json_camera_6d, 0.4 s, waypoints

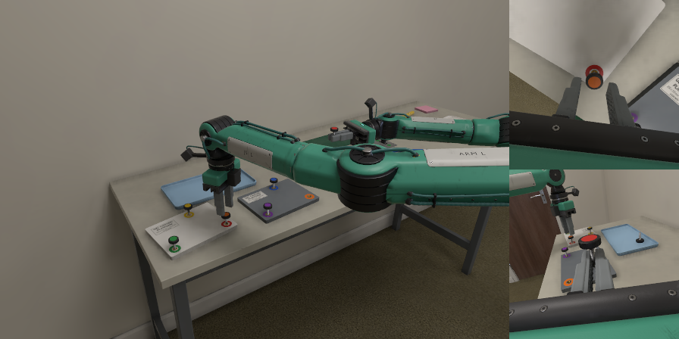R 249 -102 1150, -93 20 -31, -37 -42 83, 5. L -78 98 955, 3 89 46, 44 -42 79, 34. Camera 590, -3 -89 -46
{"right": {"position": [0.249, -0.102, 1.150], "rotation": [-0.034, -0.886, -0.463, -0.369, -0.419, 0.830], "gripper": 0.005}, "left": {"position": [-0.078, 0.098, 0.955], "rotation": [-0.895, -0.178, 0.408, 0.444, -0.424, 0.790], "gripper": 0.034}}

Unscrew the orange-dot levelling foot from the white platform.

{"right": {"position": [0.249, -0.102, 1.150], "rotation": [-0.034, -0.886, -0.463, -0.369, -0.419, 0.830], "gripper": 0.004}, "left": {"position": [-0.078, 0.120, 0.967], "rotation": [-0.852, -0.215, 0.477, 0.522, -0.411, 0.748], "gripper": 0.034}}
